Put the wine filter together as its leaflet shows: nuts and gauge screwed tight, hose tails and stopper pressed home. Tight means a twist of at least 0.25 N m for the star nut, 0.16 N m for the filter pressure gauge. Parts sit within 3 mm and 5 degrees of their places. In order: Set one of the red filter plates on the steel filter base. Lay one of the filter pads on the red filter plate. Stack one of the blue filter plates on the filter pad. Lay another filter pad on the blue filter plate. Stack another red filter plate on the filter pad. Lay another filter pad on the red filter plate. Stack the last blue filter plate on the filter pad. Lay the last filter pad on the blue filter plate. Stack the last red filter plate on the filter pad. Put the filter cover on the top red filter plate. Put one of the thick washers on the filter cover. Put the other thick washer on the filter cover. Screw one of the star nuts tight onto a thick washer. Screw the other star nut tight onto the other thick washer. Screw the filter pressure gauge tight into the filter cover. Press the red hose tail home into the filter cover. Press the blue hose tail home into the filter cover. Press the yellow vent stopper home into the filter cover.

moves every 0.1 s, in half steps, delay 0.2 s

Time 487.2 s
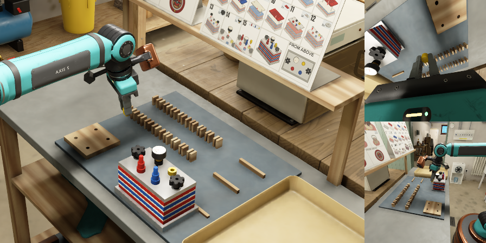C534 R474736611512598514459492591016

R586468379501554504500
R588482377497554507500
R588498377496554509500
R584520379492552512500
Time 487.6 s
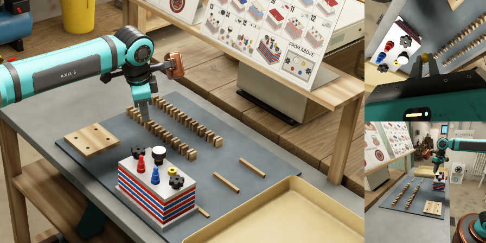C534 R488730591514598511489490599016

R575540387493548514500
R559562407491540518500
R541576431489528518500
R522570459491516516500
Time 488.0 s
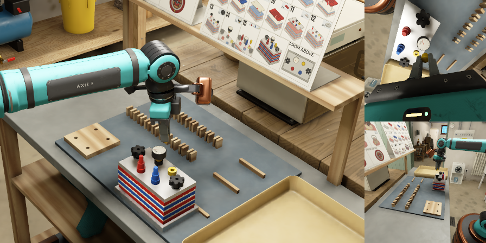C534 R503737571507600504520494598016

R510552478494508511500
R500528492
R497514496498502502500
hold
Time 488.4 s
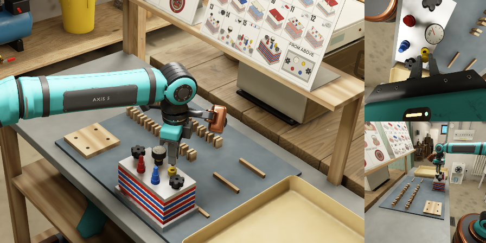C534 R505746567500600501525499597016

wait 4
R498498500
R496498501
hold
hold
hold
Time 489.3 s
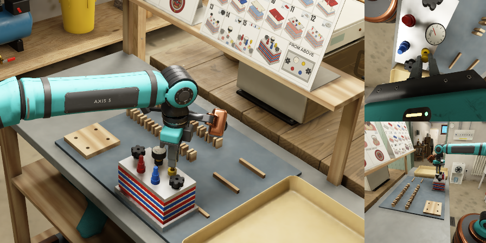C534 R505747567500600500525500597016

R498502500
R498508500
R498514500
R498518500
R498520500
